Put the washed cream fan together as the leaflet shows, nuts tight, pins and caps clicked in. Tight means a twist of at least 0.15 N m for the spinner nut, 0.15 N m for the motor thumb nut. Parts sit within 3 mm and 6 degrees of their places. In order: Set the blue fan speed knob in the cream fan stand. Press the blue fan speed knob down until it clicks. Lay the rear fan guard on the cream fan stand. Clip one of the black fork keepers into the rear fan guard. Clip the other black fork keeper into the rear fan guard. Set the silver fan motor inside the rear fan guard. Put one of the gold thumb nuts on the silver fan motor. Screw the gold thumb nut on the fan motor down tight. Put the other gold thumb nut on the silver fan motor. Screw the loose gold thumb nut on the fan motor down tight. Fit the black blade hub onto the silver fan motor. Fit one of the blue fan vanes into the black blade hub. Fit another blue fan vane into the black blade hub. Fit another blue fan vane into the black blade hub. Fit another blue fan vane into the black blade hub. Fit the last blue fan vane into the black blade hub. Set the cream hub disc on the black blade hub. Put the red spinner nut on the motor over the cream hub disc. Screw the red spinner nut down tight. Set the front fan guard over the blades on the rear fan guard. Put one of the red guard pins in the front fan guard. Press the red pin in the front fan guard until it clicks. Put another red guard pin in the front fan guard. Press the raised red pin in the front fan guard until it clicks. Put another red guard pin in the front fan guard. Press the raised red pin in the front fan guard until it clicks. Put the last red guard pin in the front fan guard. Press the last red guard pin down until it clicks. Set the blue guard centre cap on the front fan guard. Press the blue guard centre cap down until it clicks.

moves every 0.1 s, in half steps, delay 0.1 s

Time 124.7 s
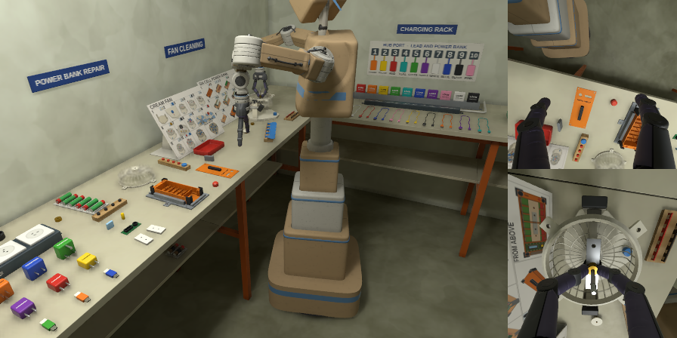C527 R502650801500600500592500461009t500487645i500513646e547560778 L482636590500600500481500402126t500575646i500426647e492545542

R504500498
R502502497
R502504497
R502504497
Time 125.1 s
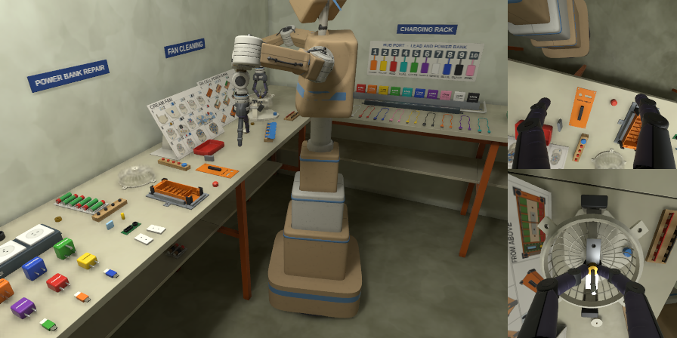C527 R502651801500600500592500461009t500487645i500513646e547561778 L482636590500600500481500402126t500575646i500426647e492545542

R504504498
R504506498
R504506498
R502504497
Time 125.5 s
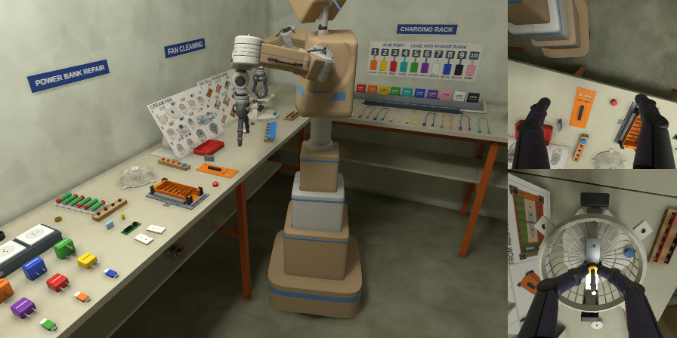C527 R502653801500600500592500461009t500487645i500513646e547562778 L482636590500600500481500402126t500575646i500426647e492545542

R502504497
R502506497
R502504497
R502500497
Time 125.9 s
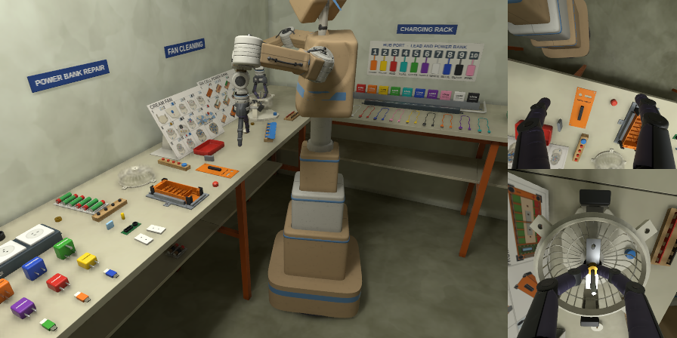C527 R502656801500600500592500461009t500487645i500513646e546563778 L482636590500600500481500402126t500575646i500426647e492545542

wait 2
Rt500510496i500484493
Rt500499500i500499500
Rt500498500i500502500
Rt500496500i500504500
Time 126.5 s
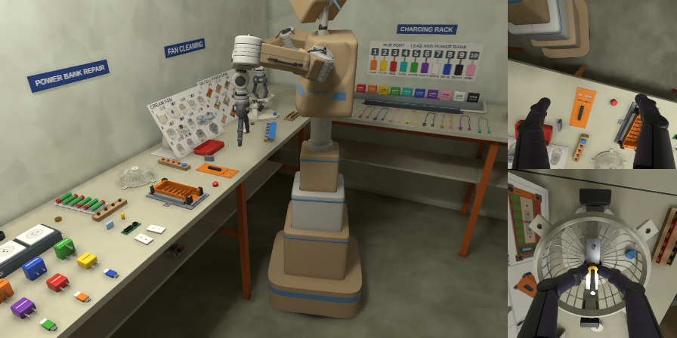C527 R502656801500600500592500461011t500486645i500514646e546563778 L482636590500600500481500402126t500575646i500426647e492545542

Rt500493500i500507500
Rt500492500i500508500
Ri500506500
Rt500498500i500503500
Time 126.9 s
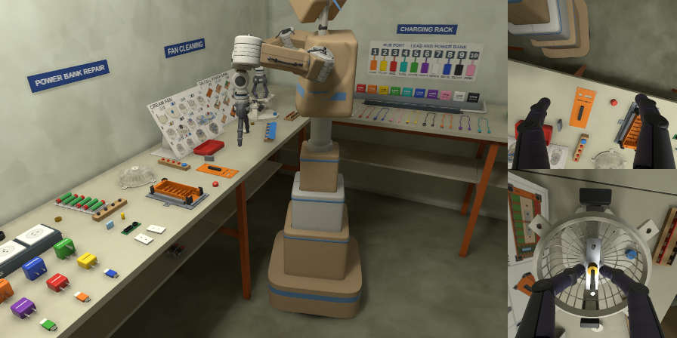C527 R502656801500600500592500461024t500479646i500520646e546563778 L482636590500600500481500402126t500575646i500426647e492545542

hold
hold
R503482495500502500500t500498501i500502501
R502458489500506500500
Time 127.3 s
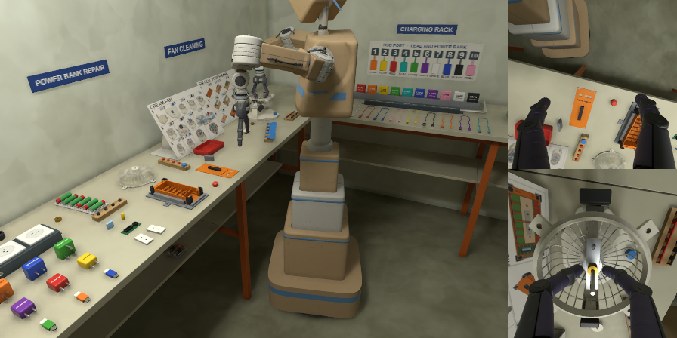C527 R502656801500600500592500461029t500477646i500523646e546563778 L482636590500600500481500402126t500575646i500426647e492545542

R495442469500522500500
R485440438500546500500t500499500i500501500
R479448416498564499500
R478458406498570499500e487478490
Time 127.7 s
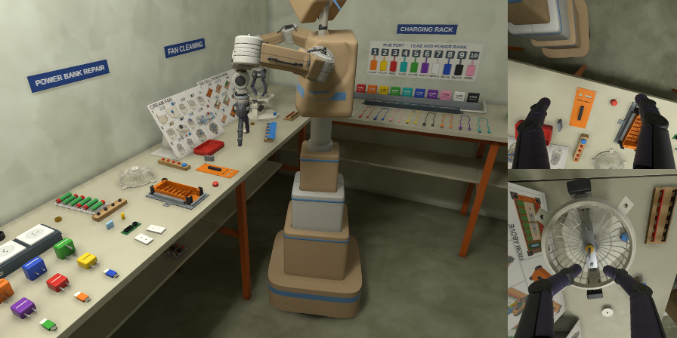C527 R500647795500600501584501447032t500475646i500524647e549558779 L482636590500600500481500402126t500575646i500426647e493545541

R476474405498572499500e477478484
R476494405498572499500e469488482
R479522409498570499500e463508481
R480550412498568499500e456524477
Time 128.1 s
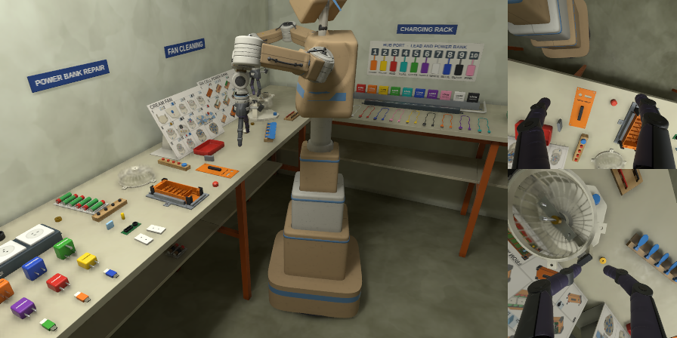C527 R494642774500600500542501409033t500475646i500525647e546555777 L482636590500600500481500402126t500575646i500426647e493545542

R483576425497558501500
R489594447499540502500
R494594471499522502500
R500576488
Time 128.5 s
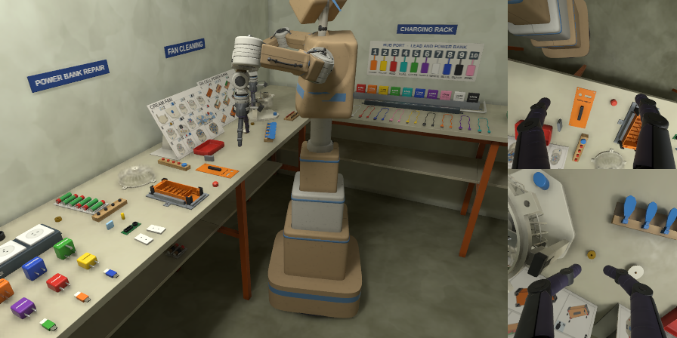C527 R491659761501600500508500400033t500475646i500525647e538562772 L482636590500600500481500402126t500575646i500426647e493545541

R504548498499502502500
hold
R502502501
hold
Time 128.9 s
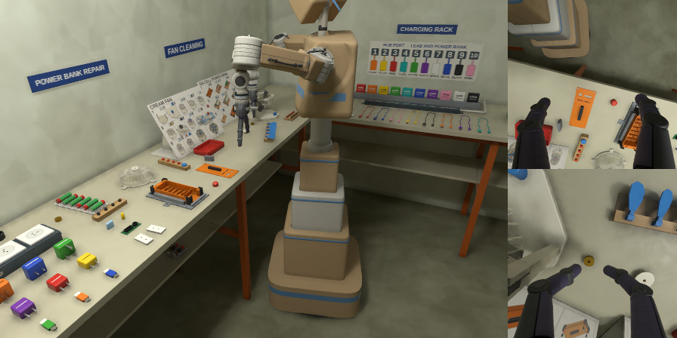C527 R491668761500600500506500400033t500475646i500525647e536569771 L482636590500600500481500402126t500575646i500426647e493545541

hold
R496514502
R490532506
R491546504
R494550503
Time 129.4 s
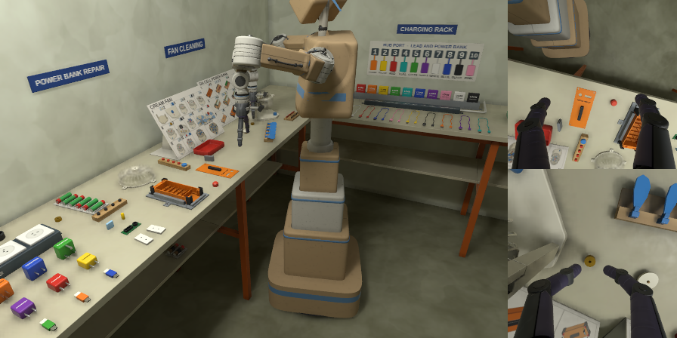C527 R489671761500600500506500400033t500475646i500525647e534571769 L482636590500600500481500402126t500575646i500426647e493545541

R499546502
R501532498
R501516498
hold
